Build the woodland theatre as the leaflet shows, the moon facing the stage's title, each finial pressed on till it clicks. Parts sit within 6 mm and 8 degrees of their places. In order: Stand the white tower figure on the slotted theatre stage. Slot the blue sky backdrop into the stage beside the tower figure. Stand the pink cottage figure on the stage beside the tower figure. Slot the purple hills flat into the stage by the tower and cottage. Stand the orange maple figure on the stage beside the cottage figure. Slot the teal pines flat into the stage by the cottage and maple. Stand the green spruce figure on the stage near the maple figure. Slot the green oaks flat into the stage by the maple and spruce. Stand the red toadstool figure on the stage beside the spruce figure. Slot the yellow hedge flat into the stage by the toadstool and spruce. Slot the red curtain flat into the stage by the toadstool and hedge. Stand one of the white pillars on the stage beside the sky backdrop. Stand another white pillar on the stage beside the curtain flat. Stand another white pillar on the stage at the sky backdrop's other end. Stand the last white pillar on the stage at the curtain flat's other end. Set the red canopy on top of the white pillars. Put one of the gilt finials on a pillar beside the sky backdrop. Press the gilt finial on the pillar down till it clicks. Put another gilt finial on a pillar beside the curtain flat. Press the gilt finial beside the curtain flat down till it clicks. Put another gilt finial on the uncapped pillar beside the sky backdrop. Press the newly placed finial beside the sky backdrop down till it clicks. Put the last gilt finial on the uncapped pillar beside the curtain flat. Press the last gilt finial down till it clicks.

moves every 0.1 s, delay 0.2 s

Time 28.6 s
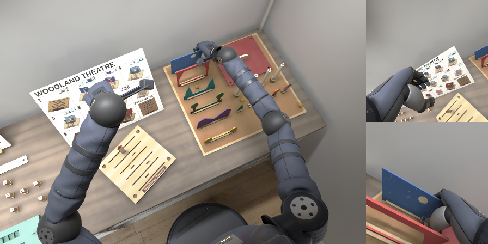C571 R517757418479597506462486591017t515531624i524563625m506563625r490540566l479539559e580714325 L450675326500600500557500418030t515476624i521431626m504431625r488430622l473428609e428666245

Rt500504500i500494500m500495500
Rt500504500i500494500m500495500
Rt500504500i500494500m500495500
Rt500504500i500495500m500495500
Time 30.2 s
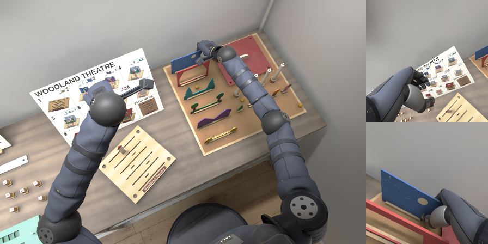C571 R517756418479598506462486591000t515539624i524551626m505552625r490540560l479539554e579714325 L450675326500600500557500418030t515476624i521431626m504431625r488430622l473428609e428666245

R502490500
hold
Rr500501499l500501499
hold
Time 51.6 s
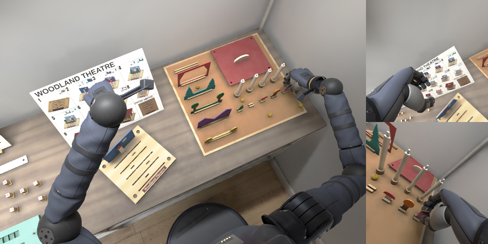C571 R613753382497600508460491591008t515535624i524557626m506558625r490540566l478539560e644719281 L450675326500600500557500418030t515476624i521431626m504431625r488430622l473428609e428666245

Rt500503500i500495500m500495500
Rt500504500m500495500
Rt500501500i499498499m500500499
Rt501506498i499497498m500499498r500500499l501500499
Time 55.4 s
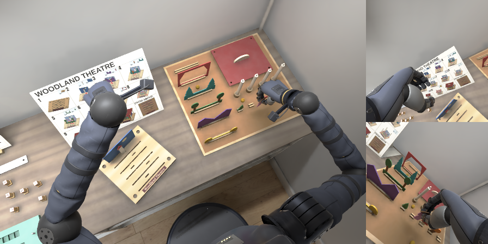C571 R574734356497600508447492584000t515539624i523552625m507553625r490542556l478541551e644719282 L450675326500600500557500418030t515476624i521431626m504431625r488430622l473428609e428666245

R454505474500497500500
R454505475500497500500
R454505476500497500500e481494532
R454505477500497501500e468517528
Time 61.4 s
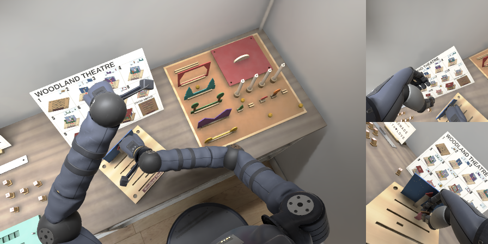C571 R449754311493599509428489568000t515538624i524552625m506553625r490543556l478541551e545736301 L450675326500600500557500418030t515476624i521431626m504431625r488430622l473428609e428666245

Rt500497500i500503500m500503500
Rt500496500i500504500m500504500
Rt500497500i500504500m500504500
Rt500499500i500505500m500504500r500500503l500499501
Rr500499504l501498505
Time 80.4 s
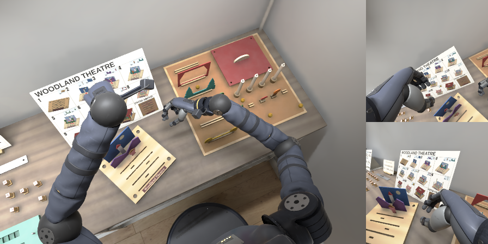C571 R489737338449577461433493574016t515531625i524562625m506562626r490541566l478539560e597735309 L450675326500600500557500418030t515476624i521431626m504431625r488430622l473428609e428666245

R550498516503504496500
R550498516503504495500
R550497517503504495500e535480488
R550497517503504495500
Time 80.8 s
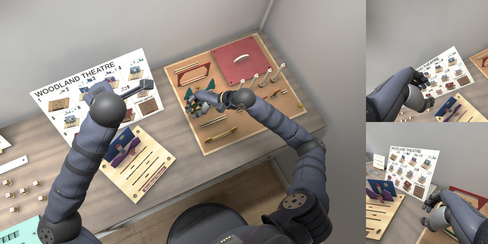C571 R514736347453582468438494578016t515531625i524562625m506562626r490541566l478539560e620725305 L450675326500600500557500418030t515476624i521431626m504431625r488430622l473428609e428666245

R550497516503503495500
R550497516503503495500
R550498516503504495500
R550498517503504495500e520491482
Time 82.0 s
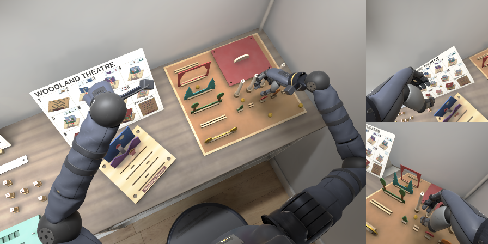C571 R578733369467593488451493587016t515531625i524562625m506562626r490541566l478539560e643715288 L450675326500600500557500418030t515476624i521431626m504431625r488430622l473428609e428666245

R538517512504506492500
R526528508505507492500
R513526504505506494500e501508488
R503518501503503496500
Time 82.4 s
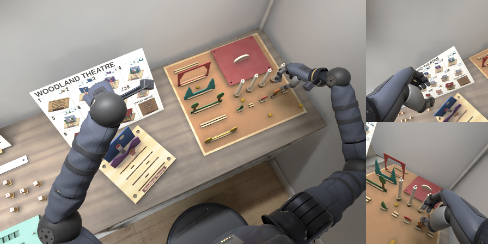C571 R599736376474597495457493590016t515531625i524562625m506562626r490541566l478539560e644716285 L450675326500600500557500418030t515476624i521431626m504431625r488430622l473428609e428666245

R499509499501501497500
hold
hold
R500500500
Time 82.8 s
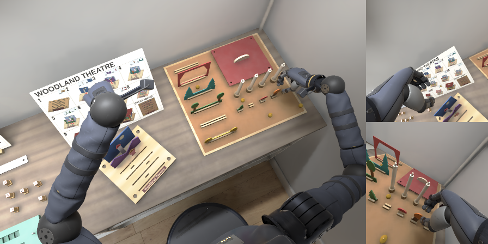C571 R602744377481598501461492592016t515531625i524562625m506562626r490541566l478539560e644718281 L450675326500600500557500418030t515476624i521431626m504431625r488430622l473428609e428666245

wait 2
R499504500
R497510500501501501500
R497515499
R497516499
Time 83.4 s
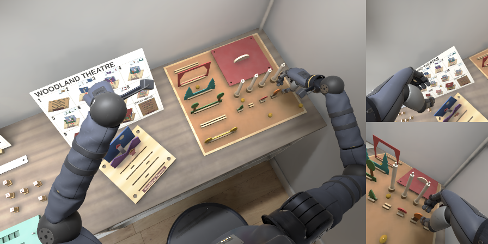C571 R602746377481598501462491592016t515531625i524562625m506562626r490541566l478539560e644719281 L450675326500600500557500418030t515476624i521431626m504431625r488430622l473428609e428666245

R497514500
R497511500
R499506500
hold
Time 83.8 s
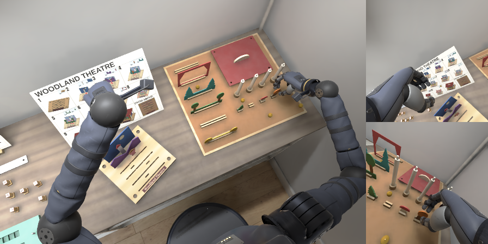C571 R601752377480598502462491592016t515531625i524562625m506562626r490541566l478539560e643722280 L450675326500600500557500418030t515476624i521431626m504431625r488430622l473428609e428666245

hold
Rt500506500i500496500m500495500
Ri500495500m500494500
Rt500506500
Rt500506500i499495500m500494500
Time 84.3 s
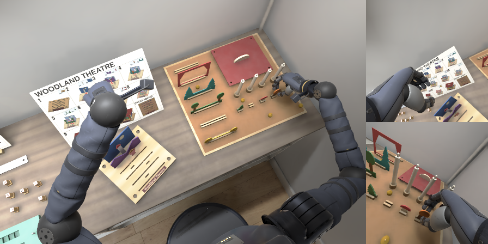C571 R601753377480598502462491592015t515531625i524562625m506562626r490541566l478539560e642722280 L450675326500600500557500418030t515476624i521431626m504431625r488430622l473428609e428666245

Rt500505500i500495500m500494500
Rt500506500i500495500m500494500
Rt500502499i500496500m500498499
Rt501508497i499498499m500497497l501501499
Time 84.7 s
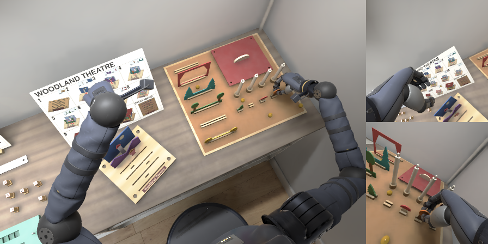C571 R601753377480598502462491592001t515539625i524555626m506554626r490541566l478539560e642722280 L450675326500600500557500418030t515476624i521431626m504431625r488430622l473428609e428666245

Rt502514495i498496498m499494496r500500497l501500497
R499496500t502517494i498495497m499492496
R499491500r500500497l501500497
R500489500i499493497r500500497l501501497
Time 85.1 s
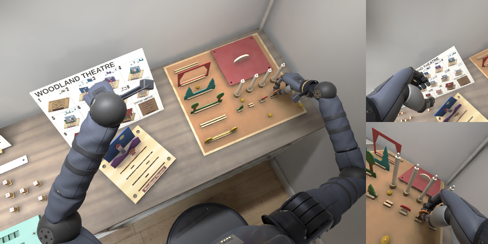C571 R601753377480598502462491592000t515540625i524554626m506553625r490541565l479539559e642722280 L450675326500600500557500418030t515476624i521431626m504431625r488430622l473428609e428666245

R500490499
R500493500r500500497l500500498
Rr500501497l500500498
hold
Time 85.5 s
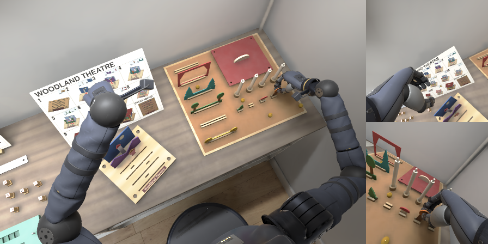C571 R601749377480598502462490592000t515541624i524554625m506553626r490540561l479540555e643721280 L450675326500600500557500418030t515476624i521431626m504431625r488430622l473428609e428666245

Rr500501497l500501498
R500499499
R500493499
R498486499r500501499l500501499
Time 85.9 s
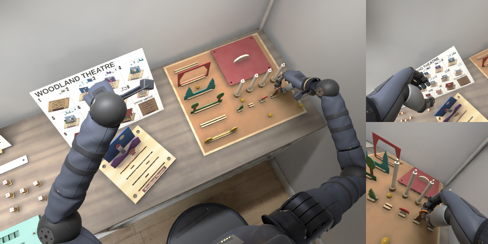C571 R601749377480598502462491592000t515541624i524554625m506553626r490541558l479540553e643721280 L450675326500600500557500418030t515476624i521431626m504431625r488430622l473428609e428666245

R490476495500499500500
R479471489500498500500
R467479482500497500500
R457491478500496500500
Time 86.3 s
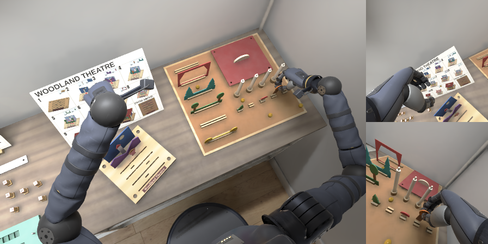C571 R598741376480598502461490592000t515541624i524554625m506553626r490542557l478541551e644719281 L450675326500600500557500418030t515476624i521431626m504431625r488430622l473428609e428666245

R453500476500495500500e500498503
R452503476500495500500e500496505
R452503475499496500500
R452502475500496501500
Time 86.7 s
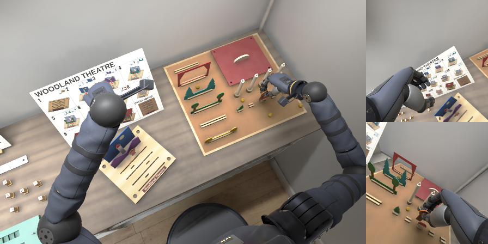C571 R579738366481598501456491589000t515541624i524554625m506553626r490542557l478541551e644718282 L450675326500600500557500418030t515476624i521431626m504431625r488430622l473428609e428666245

R453503475500495501500
R453503475500495500500
R452503476500496500500
R452503476500496501500
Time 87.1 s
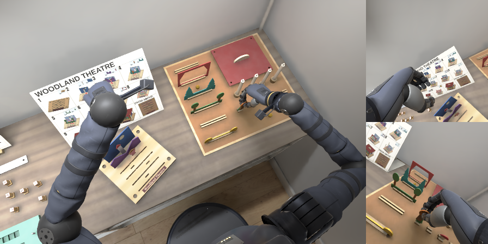C571 R558739355481598499450491586000t515541624i524554625m506553626r490542557l478541551e643716287 L450675326500600500557500418030t515476624i521431626m504431625r488430622l473428609e428666245

R453503476500495501500
R453503475499495501500
R452503475499496500500
R451503475500496500500
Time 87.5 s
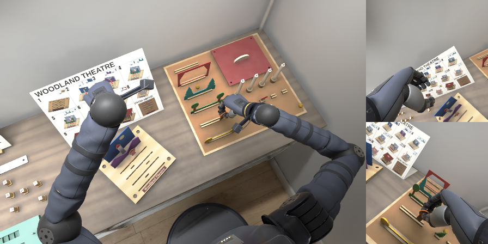C571 R535741342481598497444491582000t515541624i524554625m506553626r490542557l478541551e632718300 L450675326500600500557500418030t515476624i521431626m504431625r488430622l473428609e428666245

R451502475500495501500
R452503475500495500500
R453503475500496500500
R453503475500496500500
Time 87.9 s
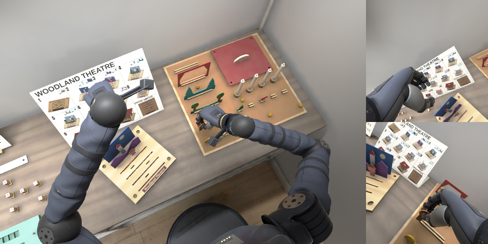C571 R513742331481598496438491578000t515541624i524554625m506553626r490542557l478541551e611731306 L450675326500600500557500418030t515476624i521431626m504431625r488430622l473428609e428666245

R453503475500495500500
R452503475500495501500
R452503475500496501500
R453503475500496500500
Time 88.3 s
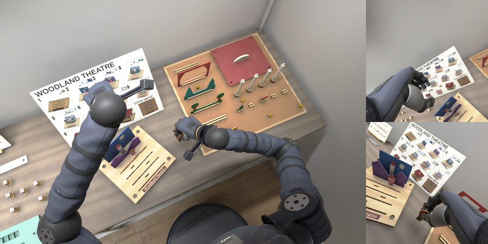C571 R492744320481598495433491574000t515541624i524554625m506553626r490542557l478541551e588738308 L450675326500600500557500418030t515476624i521431626m504431625r488430622l473428609e428666245

R453502476500495500500
R453503476500496500500
R453503475500496501500
R453503475500496501500
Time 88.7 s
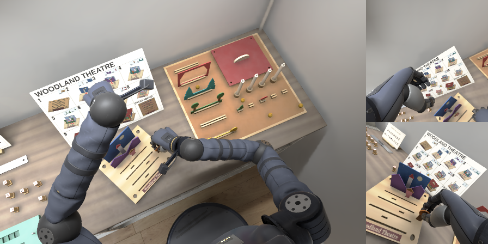C571 R471745309482598493428492569000t515541624i524554625m506553626r490542557l478541551e567741305 L450675326500600500557500418030t515476624i521431626m504431625r488430622l473428609e428666245

R456502477500496501500
R462503480500496501500
R476507487
R489510494500499500500
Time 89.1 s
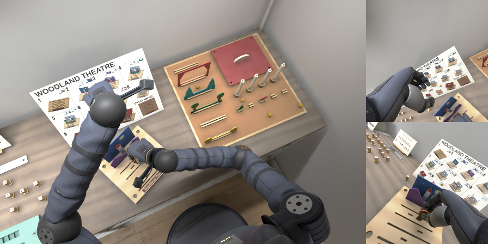C571 R454746300482598492425491565000t515541624i524554625m506553626r490542557l478541551e553740302 L450675326500600500557500418030t515476624i521431626m504431625r488430622l473428609e428666245

R497507498
hold
hold
hold
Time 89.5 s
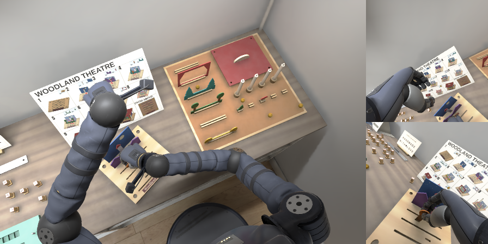C571 R449749297482598492424491564000t515541624i524554625m506553626r490542557l478541551e548740299 L450675326500600500557500418030t515476624i521431626m504431625r488430622l473428609e428666245

hold
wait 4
R500502500
R500504500
R500504500
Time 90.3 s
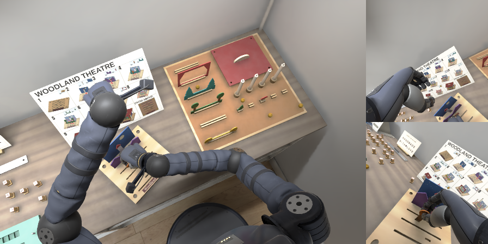C571 R449749297482598492424491564000t515541624i524554625m506553626r490542557l478541551e548740299 L450675326500600500557500418030t515476624i521431626m504431625r488430622l473428609e428666245

R500502500
R500501500
R500502501
R500502501
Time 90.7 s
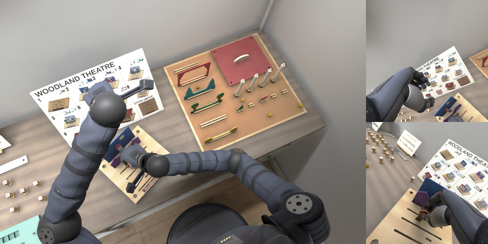C571 R449751297482598492424491564000t515541624i524554625m506553626r490542557l478541551e549741298 L450675326500600500557500418030t515476624i521431626m504431625r488430622l473428609e428666245

R500502500
R500502500
R500502500
R500503500
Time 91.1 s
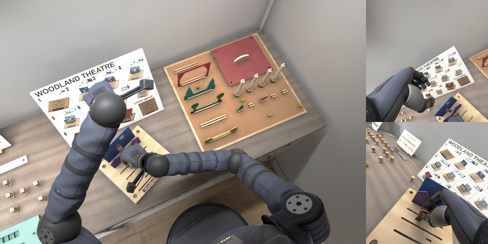C571 R449751298482598492424491564000t515541624i524554625m506553626r490542557l478541551e549741298 L450675326500600500557500418030t515476624i521431626m504431625r488430622l473428609e428666245

R500502500
hold
hold
R500500499
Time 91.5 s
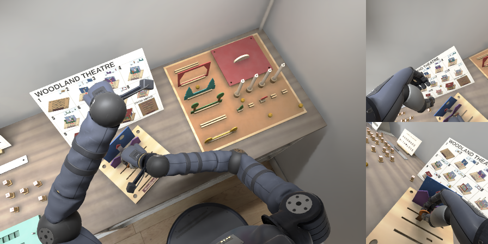C571 R449752298482598492424491564000t515541624i524554625m506553626r490542557l478541551e549741298 L450675326500600500557500418030t515476624i521431626m504431625r488430622l473428609e428666245

Rt501515494r499501499
hold
hold
R500501500e501499503
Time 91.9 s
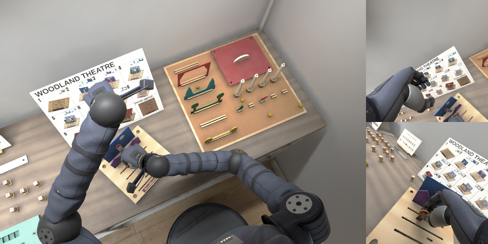C571 R449752298482598492424491564000t515541624i524554625m506553626r490542556l478541551e549741298 L450675326500600500557500418030t515476624i521431626m504431625r488430622l473428609e428666245

R500503500e502499502
R500504500e502500500
R500503500t500511496i498495498m500494497
Rt500504499i499498499m500498499
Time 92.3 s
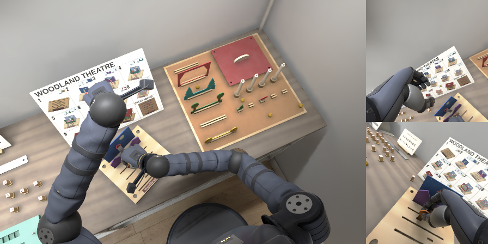C571 R449753298482598492424491564000t515541624i524554625m506553626r490543556l478541551e550741298 L450675326500600500557500418030t515476624i521431626m504431625r488430622l473428609e428666245

Rt500499500i500501500m500501500
Rt500498500i501502500m500502500
Rt500497500i501503500m500503500
Rt500496500i500504500m500504500
Rt500495500i500505500m500505500r500498504l500499502
